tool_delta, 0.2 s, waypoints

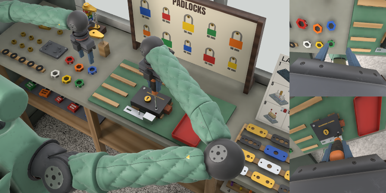R -31 1162 1029, 0 100 0, 78 0 -62, 29. L -336 1208 1258, 0 100 0, 74 0 -67, 56. Camera 1361, -5 76 64, 100 6 0

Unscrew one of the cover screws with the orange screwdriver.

R501499496500500528472 L499500500
